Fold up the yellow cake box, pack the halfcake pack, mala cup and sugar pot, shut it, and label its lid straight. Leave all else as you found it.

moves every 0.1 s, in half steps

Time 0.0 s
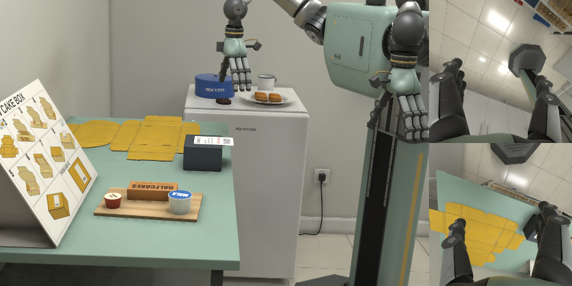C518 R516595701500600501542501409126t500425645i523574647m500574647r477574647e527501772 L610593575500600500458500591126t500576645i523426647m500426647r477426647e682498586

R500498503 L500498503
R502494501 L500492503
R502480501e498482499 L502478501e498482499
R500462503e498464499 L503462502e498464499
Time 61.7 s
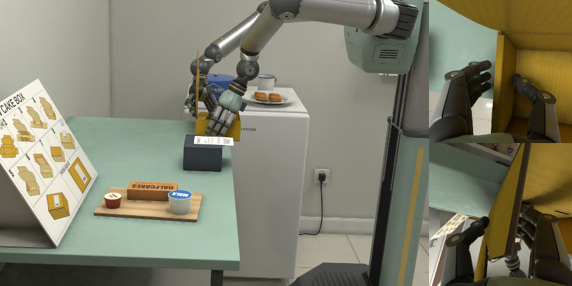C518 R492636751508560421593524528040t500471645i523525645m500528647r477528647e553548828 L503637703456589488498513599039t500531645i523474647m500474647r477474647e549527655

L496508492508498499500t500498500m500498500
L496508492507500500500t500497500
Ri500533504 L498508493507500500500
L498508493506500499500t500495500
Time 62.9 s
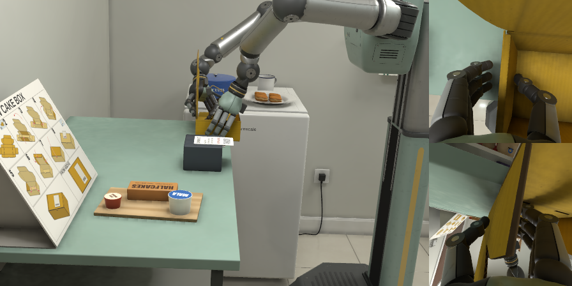C518 R492636751508560421593525528039t500471645i523526645m500528647r477528647e553548828 L503638702456590495497504600038t500533645i523478647m500478647r477478647e551528649

Li500506500m500505500r500506500
Li500506500m500505500r500506500
Li500506500m500505500r500506500
Ri500532504 Lt500499500i500506500m500505500r500506500
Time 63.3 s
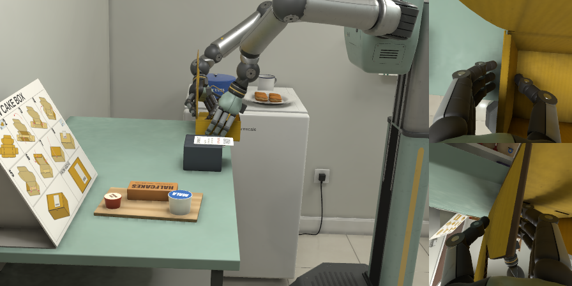C518 R492636751508560421593525528040t500471645i523526645m500528647r477528647e553548828 L503638702456590495497504600033t500534645i523485647m500483647r477485647e551528649

Li500506500m500506500r500506500
Li500506500m500506500r500506500
Li500506500m500506500r500506500
Li500505500m500506500r500505500
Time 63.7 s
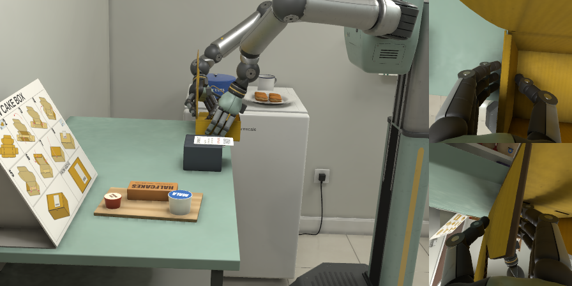C518 R492636751508560421593525528040t500471645i523526645m500528647r477528647e553548828 L502638702456590495497505600027t500535646i523492647m500490647r477492647e551528649

L498504499t500499499m500506499
Lt500491498i500504498m500503498r500504498
Lt500481495i500508495m500506496r500508495
Lt500473492i500512494m500509495r500511494
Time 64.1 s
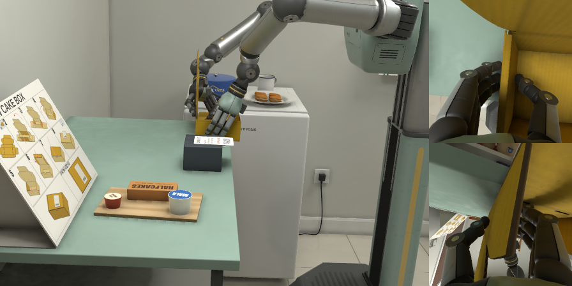C518 R492636751508560421593524528040t500471645i523526645m500528647r477528647e553548828 L502638702456590495497505600022t500534645i523494647m500494646r477495647e551528649

Ri500531504 Lt500475493
Lt500476493i500512494m500509496r500511495
Li500513494m500510495r500513494
Li500514494m500511496
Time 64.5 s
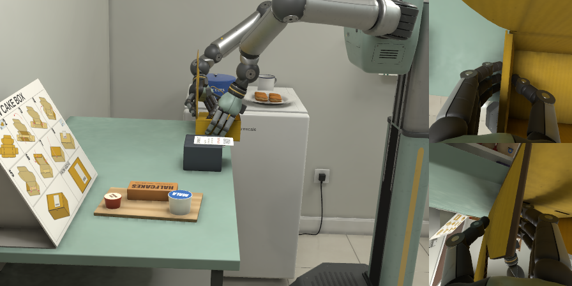C518 R492636751508560421593524528040t500471645i523526645m500528647r477528647e553548828 L502638701456590494497505600012t500526644i523496646m500496645r477497646e551528649

Lt500482494i500514494m500511496r500513494
Li500513495r500513495
Lt500485495i500513495m500510496r500512495
Lt500486496i500510496m500507498r500510497
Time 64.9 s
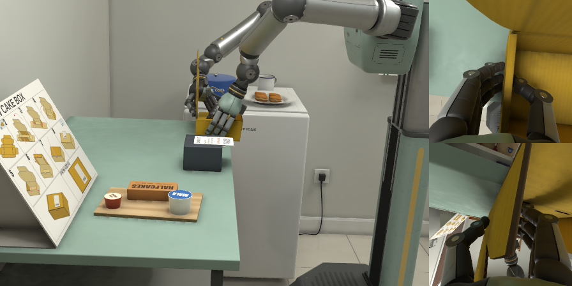C518 R492636751508560421593524528040t500471645i523526645m500528647r477528647e553548828 L502638701456590494497505600004t500522643i523500645m500500644r477500645e551528649

L497498508503502510500t500491498i500507497m500504499r500507498
L495494509503504522500t500495499i500506498m500502500r500505498
L493490510504502531500t500497499i500505498m500502499r500504498e503514487
Ri500530504 L489488511504502534500t500499499r500503498e503530480
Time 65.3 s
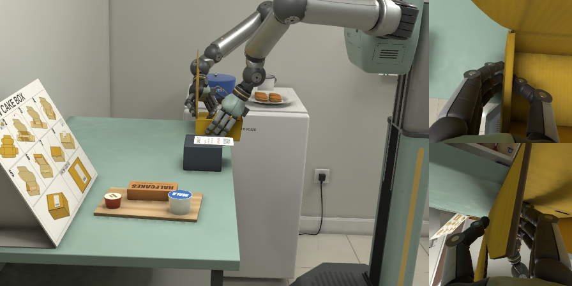C518 R492636751508560421593524528040t500471645i523526645m500528647r477528647e553548828 L502637701445583495497504600006t500522644i523499647m500499646r477499646e551530647

L487486510504502534500e505528481
L489486511504502534500t500501500i500505497m500502499e508530483
L487484513504502534500r500505498e507534480
L487486513506502532500t500501500m500502499e504524485
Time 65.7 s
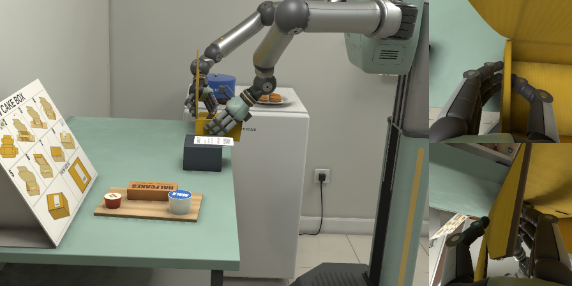C518 R492636751508560421593524528040t500471645i523526645m500528647r477528647e553548828 L501635701427568497498502600008t500523643i523497647m500497646r477498647e553537643

L490494513504502524500i500505498m500502499r500504498
L494506511r500504498
L494514511i500505498
L494514511i500505498
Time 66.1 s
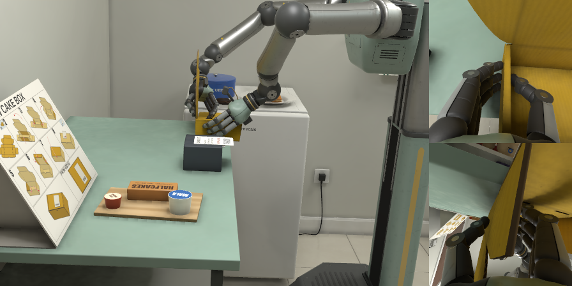C518 R492636751508560421593525528040t500471645i523526645m500528647r477528647e553548828 L500635701420560498498500600010t500524643i523497647m500496646r477497647e553538642

R496502502500500500500 L496502502500500500500
L497500500
L498500503m500503499r500505498
Rt500499500i500520502 Lt500499500m500502500r500504499
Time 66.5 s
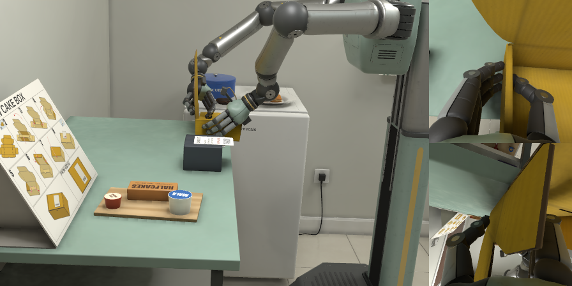C518 R490635752508560420593524528039t500471645i523535648m500528647r477528647e553548828 L499636701421562499499501600008t500524644i523499647m500498646r477498646e553537641

Ri500518501 Lm500501500
Ri500516501 Lr500503499
Ri500515501
R511522496502500501500i500514501 L501504508
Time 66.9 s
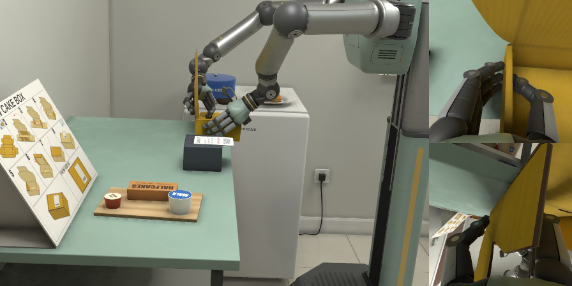C518 R490635752508560420593525528040t500470645i523534648m500528647r477528647e553547829 L499635701421561499499501600008t500524644i523498647m500498646r477498647e553537641

R513536493502500504500i500513501 L501512511502498504500
R512540491501502506500i500512501 L501514511m500502499r500504499
R509540492i500512502
Ri500512503
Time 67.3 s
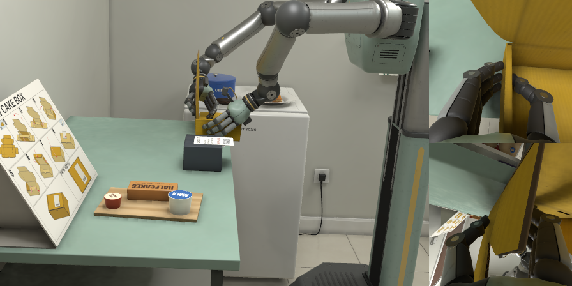C518 R491636752507560420592527528040t500470645i523531646m500528647r477528647e553548829 L500636701421562499499500600009t500523644i523498647m500497647r477497647e553537642

hold
Ri500512504
Ri500511504 L500512510
L501510511499498502500t500502501i500500499m500498500r500501499
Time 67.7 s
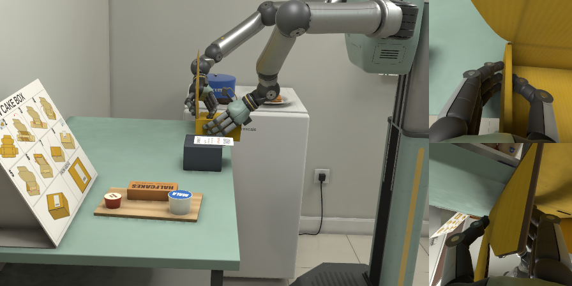C518 R491636752507560420593526528040t500470645i523531646m500528647r477528647e553548828 L500636701422562499499500600009t500523644i523498647m500497647r477497648e553537642

Ri500510504 L504504511499498494500t500506501i500492500m500491500r500492500
L507498510500498490500t500511501i500473500m500478501r500473500
Ri500509505 L505492506501498488500t500511501m500475500r500477499
L504488501500498487500i500482499
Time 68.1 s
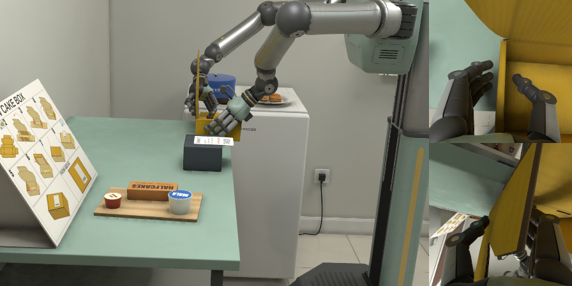C518 R492636752507560420593526528040t500470645i523530646m500528647r477528647e553548828 L501635703428569500499499600039t500533645i523475647m500476647r477476648e553538641

Ri500509505 L502488497499498484500i500487499m500486499r500487499
L501494498497502485500
Ri500509504 L503502500492510484500i500495500
L503506500488516483500
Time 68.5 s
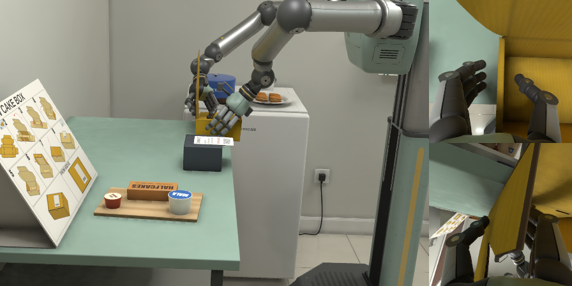C518 R492636752508560420593525528040t500470645i523529647m500528647r477528647e553548828 L503634703437577500504504600052t500535645i523466647m500466646r477466647e553535641

L502508501486516482500
L502508501488516483500
Ri500508504 L503508500488516483500
L503510500488516483500
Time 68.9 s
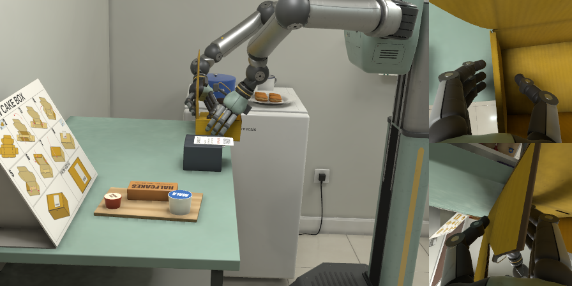C518 R492636752508560420593525528040t500470645i523529647m500528647r477528647e553548828 L504636704447585499517512598052t500536645i523466647m500466646r477465647e553532643

L502510501488516483500
L502508501489518481500
Ri500507504 L502508501489516481500
L503510500490512487500
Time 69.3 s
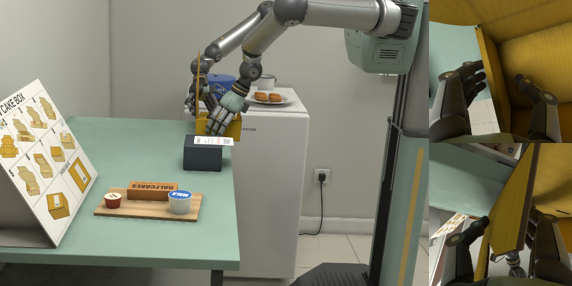C518 R492636752508560421593525528040t500470645i523529647m500528647r477528647e553548828 L505637704458591497531518593052t500536645i523466647m500466646r477465647e551531647

L501514498
L497516498
Ri500507504 L498518496
Ri500507504 L496520495t500502500
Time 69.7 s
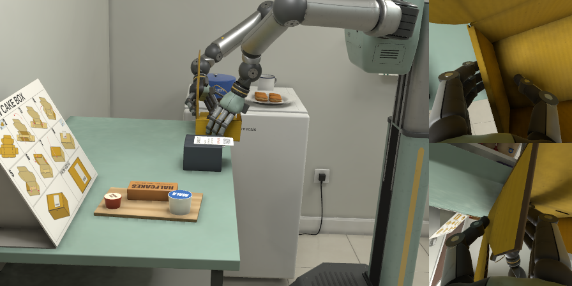C518 R492636752508560421593525528040t500470645i523528647m500528647r477528647e553548828 L506638705458591497533518593050t500533644i523466647m500466646r477465647e551531648

Lt500503501
Lt500505501
hold
Lt500506502
L496520492t500506502
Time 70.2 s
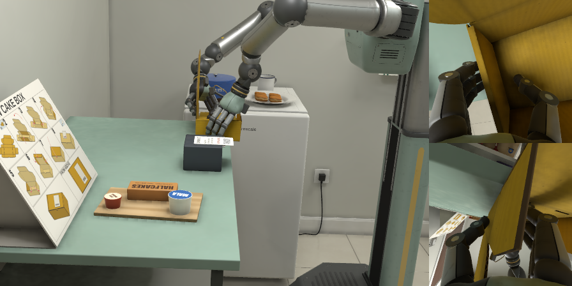C518 R492636752508560421593525528040t500470645i523528647m500528647r477528647e553548828 L506638705459591498533517593050t500533644i523466647m500466646r477465647e551531648

L498526493t500507502
L498528493
Lt500508503
Lt500509503
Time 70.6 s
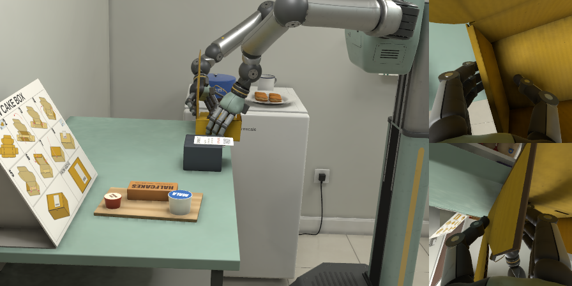C518 R492636752507560421592526528040t500470645i523528647m500528647r477528647e553548828 L506639705458591498533517593049t500532644i523466647m500466646r477465647e551532647

Lt500510503
Lt500511503
R498520503 L496530492t500512503
R499494524 L496532492
R496484548497506500500 L496534492t500513503
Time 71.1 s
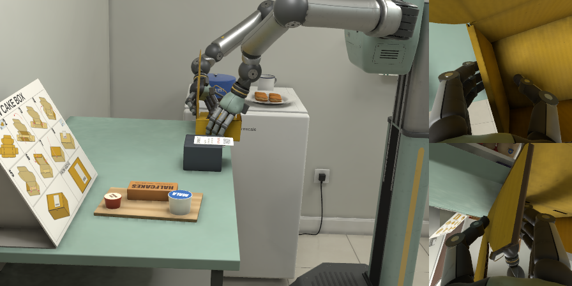C518 R492635753507561421593526528040t500470645i523529649m500528647r477528647e553547830 L506639705459591500533515593050t500533644i523466647m500466646r477465647e552531646

R496488565496514495500i500507501 L497532490t500513503
R496498558497526485500i500497498 L499530492t500513503
R499504534497538475500i500494497 L498528493t500514503
R498506516497546468500i500494497
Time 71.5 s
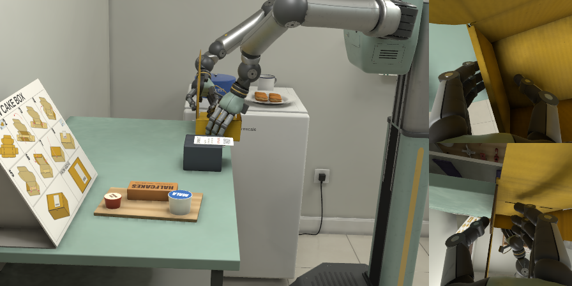C518 R491634765499559419598515509040t500470645i523531649m500528647r477528647e559547840 L506639705459591500534515593050t500534644i523466647m500466646r477465647e552531646

R497506513498548466500 Lt500515503
R497504513498548466500
R497506513497550468500 Lt500515502
R496508512497550468500e520506526 Lt500515502
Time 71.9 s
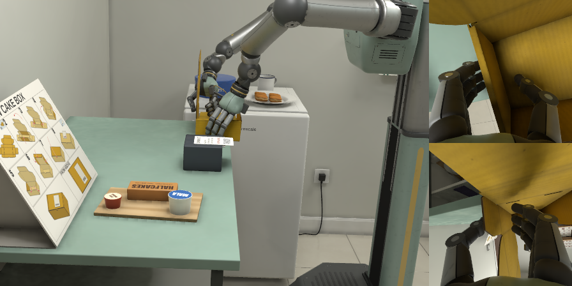C518 R491635768484560421596490472040t500470645i523528647m500528647r477528647e566549848 L506638705459591499534515593051t500534645i523466647m500466646r477465647e552531646

R496508512497548468500
R513504510498536476500
R541504509499516489500
R557506501
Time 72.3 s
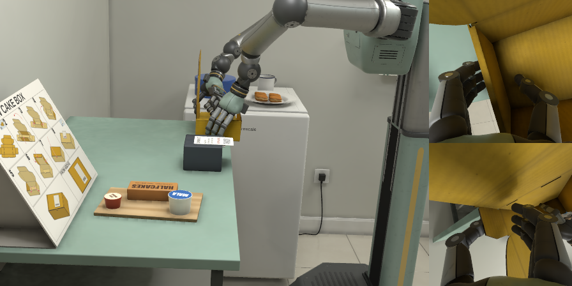C518 R495636770474562426582473449040t500470645i523528647m500528647r477528647e571549854 L505638705459591499534515593051t500535645i523466647m500466646r477465647e552531646

R560508488t500501500 L498530496
R554510473
R546508457
R532504446
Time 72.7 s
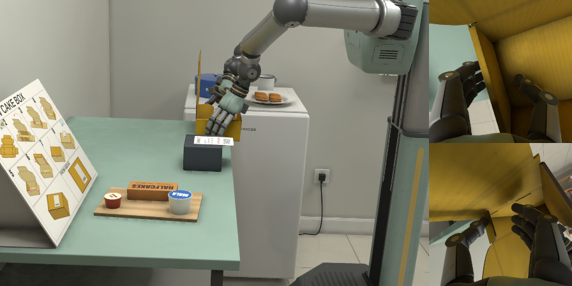C518 R507637765474562426582473449041t500469645i523528647m500528647r477528647e576550858 L505638705459591499534516593051t500535645i523466647m500466646r477465647e552531646

R518500438
R500500437t500502500e471502472
R487498435
R472500438 Lt500514502
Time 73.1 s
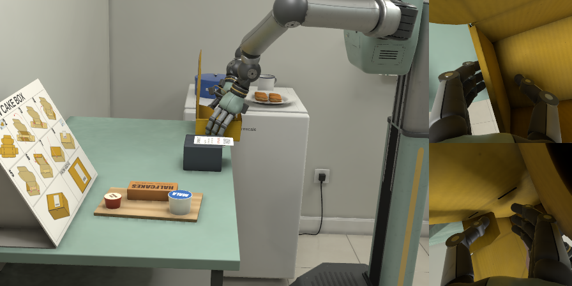C518 R508637752475562426582473450040t500470645i523528647m500528647r477528647e570552853 L505638705459591499534516593051t500535644i523466647m500466646r477465647e552531646

R456504449
R461504462
Rt500501500i500499500m500499500r500499500
R517486498t500497500i500503500m500503500r500503500 Lt500517503
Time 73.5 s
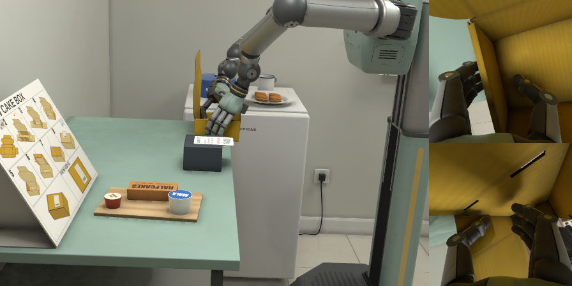C518 R501637747477563426583473451038t500472645i523528647m500528647r477528647e564552846 L505639705459591499534516593049t500532644i523466647m500466646r477465647e552531646

R549456522t500499500i500499500m500499500r500499500
R552444540496512489500t500496500i500502500m500503500r500502500 Lt500518503
R539458548493520467500i500501500m500501500r500501500
R519472547490524454500t500496500i500503500m500503500r500503500
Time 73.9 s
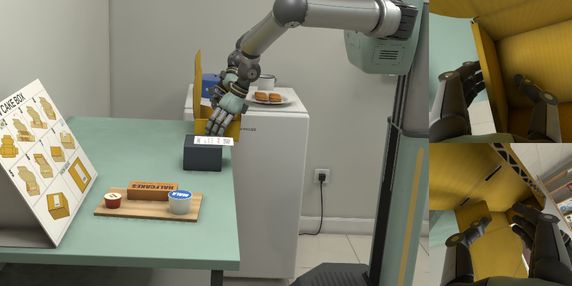C518 R511628753478563425576463446042t500469645i523529647m500529647r477529647e573548856 L505638705459591499533516593051t500534644i523466647m500466646r477465647e552531646

R511476549486524449500t500498500i500501500m500501500r500501500e521482521
R509476550487524447500t500497500i500503500m500503500r500503500 L501532496
R511476549489524449500t500499500i500501500m500501500r500501500
R518482549489524449500t500497500i500503500m500503500r500503500 Lt500517502
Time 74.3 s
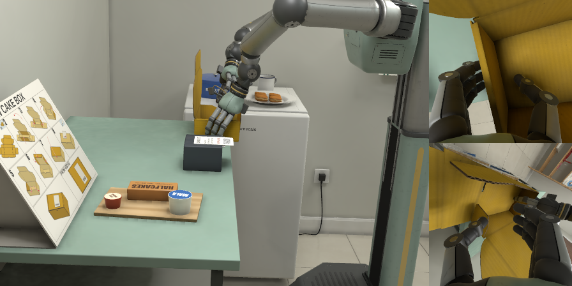C518 R514622764488562423545434440047t500467645i523531647m500531647r477531647e579544861 L505638705459591499533516593050t500534644i523466647m500466646r477465647e552531646

R523488556490522447500t500494500i500506500m500506500r500506500
R536498555491518450500t500491500i500509500m500509500r500509500
R547508551492518451500
R559524528496512466500 L501530496
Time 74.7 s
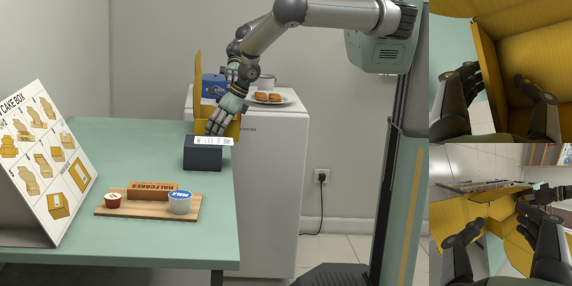C518 R522622776499559420506420441061t500460645i523539647m500539647r477539647e586545866 L505639705459591499533516593050t500533644i523466647m500466646r477465647e552531646

R569538495498504486500
R554540463 Lt500518502
R521530443m500501500e478512486
R483514454
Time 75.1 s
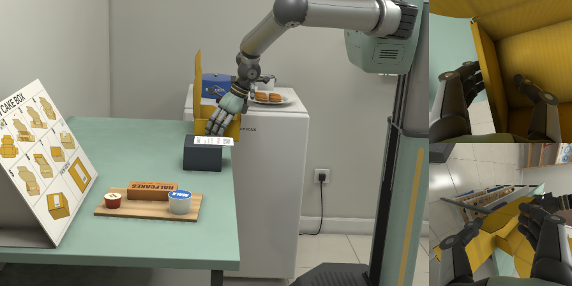C518 R533629770501558419500419442065t500458645i523540647m500540647r477540647e588548867 L505639705459591499533516593050t500534644i523466647m500466646r477465647e552531646

R452506483
R440504496 Lt500518502
R439504488
R444506472t500499500
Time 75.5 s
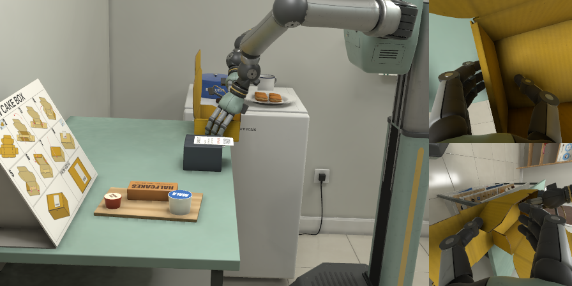C518 R521630767501559419500419441065t500458645i523540647m500541647r477540647e579549861 L505639705459591499533516593051t500534644i523466647m500466646r477465647e552531646

R453506456
R466504446
R479502439500502500500t500499500
R496500436
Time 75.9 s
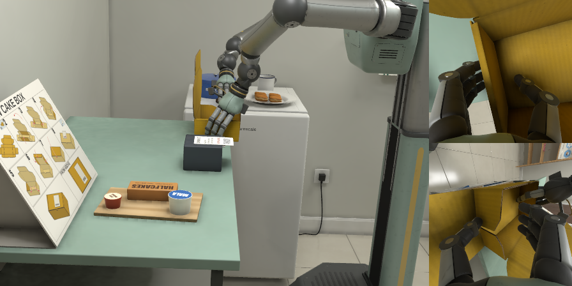C518 R514631756501559419500419441066t500457645i523540647m500541647r477540647e571552853 L505639705459591499533516593051t500534644i523466647m500466646r477465647e552531646

R513500437e479506479 Lt500518503
R531502443
R542504452
R535502471
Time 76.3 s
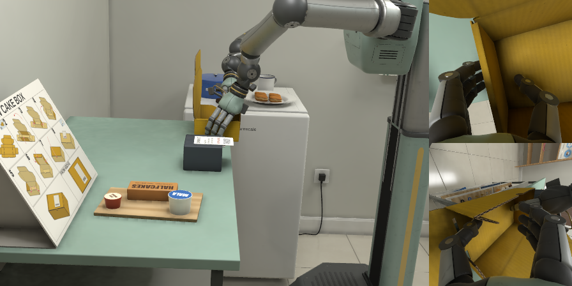C518 R519631744500559419500419441066t500457645i523540647m500541647r477540647e569554851 L505639704459591499533516593051t500534644i523466647m500466646r477465647e552531646

R516502489
R483496522t500502500i500499500m500499500r500499500
R452486559t500505500i500498500m500498500r500498500 Lt500517502
R462482589
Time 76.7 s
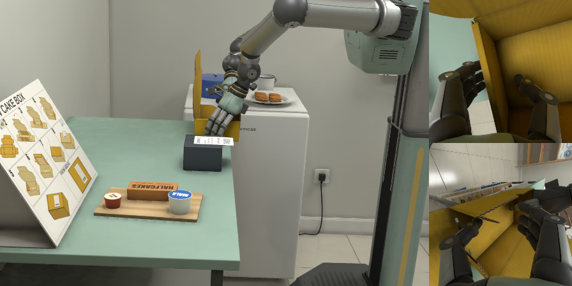C518 R517630749500559419500419441065t500458645i523540647m500540647r477540647e570553852 L505638704459591499533516593051t500534644i523466647m500466646r477465647e552531646

R505486602t500501500i500500499m500499500r500500499
R536494594505498516500t500499500i500501500e566474561
R549506568512498540500i500501500m500501500r500501500e578476563
R552514550516498555500e586488559
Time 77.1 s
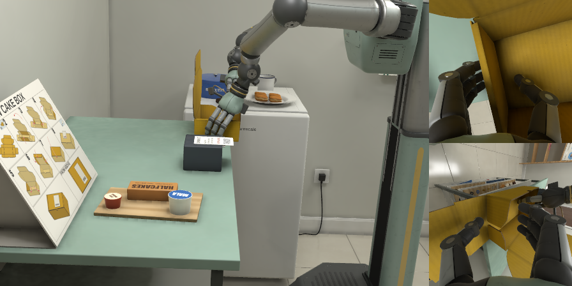C518 R522628768492561422512422438062t500459645i523540647m500539647r477539646e584547864 L505639705459591499533516593051t500534644i523466647m500466646r477465647e552531646

R554518544516498558500e591496552
R554522544516498558500
R554524544518498559500
R551522542516498555500
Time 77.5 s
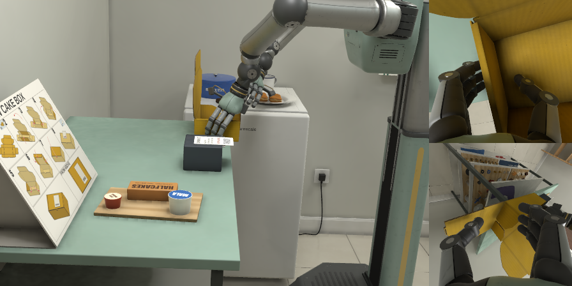C518 R534633778465561429543443430063t500459645i523540647m500540647r477540647e604547874 L505639705459591499533516593051t500534644i523466647m500466646r477465647e552531646

R548520537513498548500
R535516527509498537500
R522510517506500525500
R510506507505500514500
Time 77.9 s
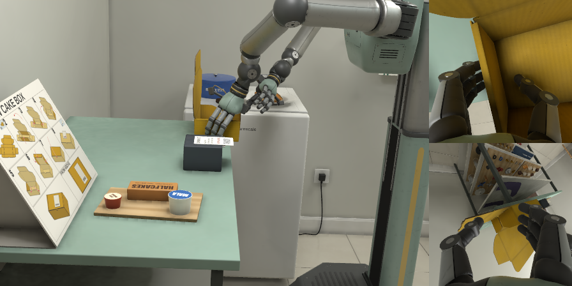C518 R542635784449554433557463426063t500459645i523540647m500540647r477540647e616547877 L505639705459591499533516593051t500534644i523466647m500466646r477465647e552531646

hold
hold
R498500499
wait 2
R497500500
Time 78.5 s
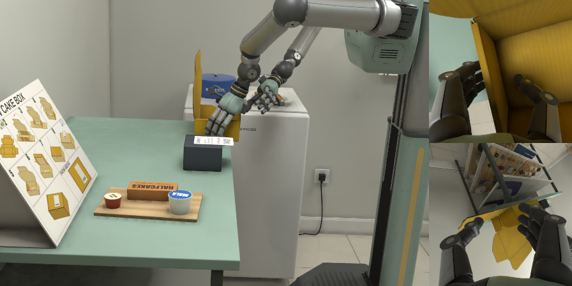C518 R542636785448554434558466426063t500459645i523540647m500540647r477540647e616547877 L505639705459591499533516593051t500534644i523466647m500466646r477465647e552531646

hold
hold
R500504497
R502524491504502508500
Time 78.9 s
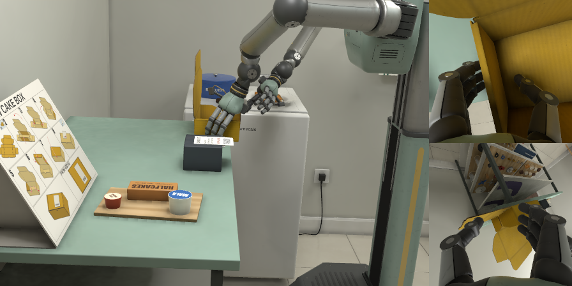C518 R542636785447553434558466426063t500459645i523540647m500540647r477540647e616548877 L505639705459591499533516593051t500534644i523466647m500466646r477465647e552531646

R505548484509506515500
R506558479512508517500
R501554483512508517500
R482532491507506510500e465530483
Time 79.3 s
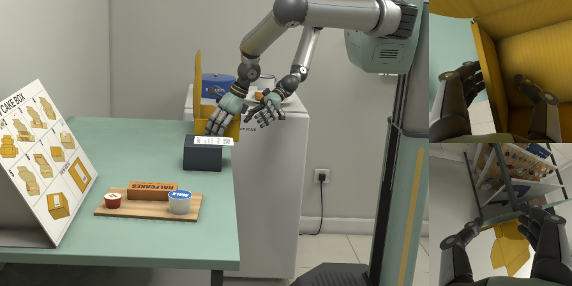C518 R543648781438552441557479421063t500459645i523540647m500540647r477540647e608556874 L505639705459591499533516593051t500534644i523466647m500466646r477465647e552531646

R460508497502502504500e469508488
R447498500
R450492502i500499500m500499500r500499500
R469474501506494505500
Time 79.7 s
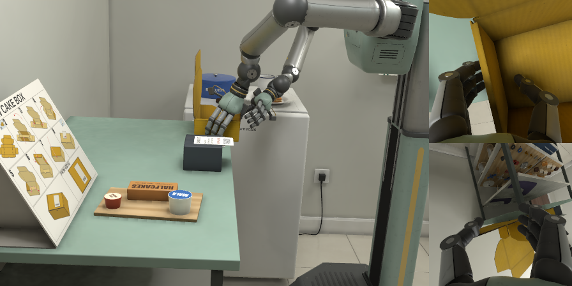C518 R532647782437551442558481421063t500459645i523540647m500540647r477540647e603557872 L505639705459591499533516593050t500534644i523466647m500466646r477465647e552531646

R489456501514488511500t500501500
R498452499523480520500m500499500 Lt500518503
R498456496530474526500
R496460492532472530500i500499500m500499500r500499500
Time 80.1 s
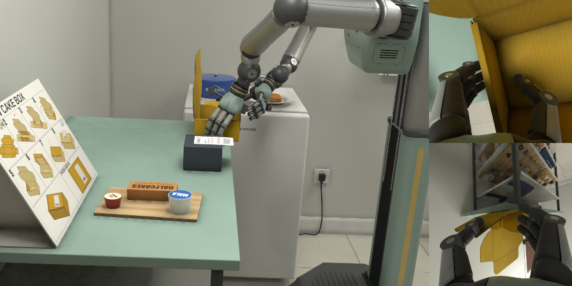C518 R532637782438552441571506430062t500460645i523539647m500539647r477539647e606552874 L505638705459591499533516593050t500534644i523466647m500466646r477465647e552531646

R496464489532472530500t500501500m500499500
R494468488534470531500t500504500i500498500m500498500r500498500
R495468484532468530500t500501500i500499500m500499500r500499500
R495472484532470530500
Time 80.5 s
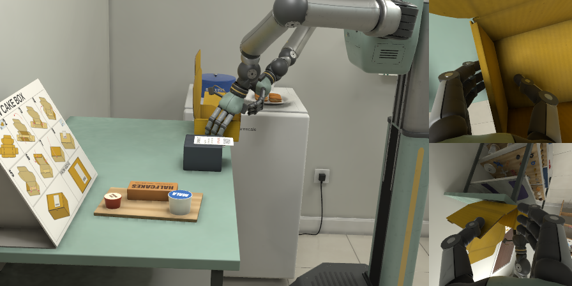C518 R531630779439552440579539453059t500461645i523538647m500538647r477538647e608549875 L505638705459591499533516593050t500534644i523466647m500466646r477465647e552531646

R495476481534472531500t500499500
R493482480535472530500 Lt500519502
R490484477535472530500
R488486476535472530500t500499500e472492491
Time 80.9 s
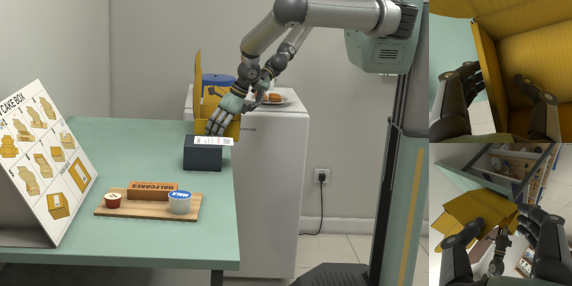C518 R530626775440554441574565484059t500461645i523538647m500538647r477538647e606548875 L505638705459591499533516593050t500534644i523466647m500466646r477465647e552531646

R487488475535472530500t500498500i500501500m500501500e470496490
R482490474536472528500e469498488
R482494471538472526500t500497500r500501500e464502485
R478494470538472526500e456496481
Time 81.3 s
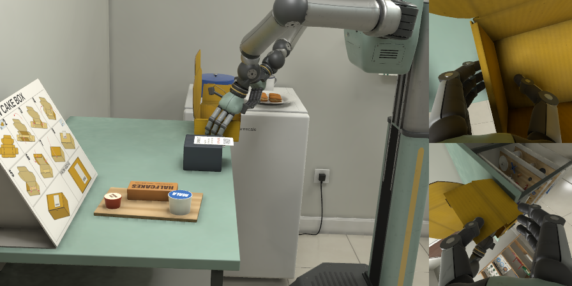C518 R526624769440557444558579519061t500460645i523539647m500539647r477538647e599548872 L505638705459591499533516593051t500534644i523466647m500466646r477465647e552531646

R476496469537470524500t500497500i500501500m500501500r500502500
R472496468539470522500r500501500
R470498470540472523500
R471500472543474520500
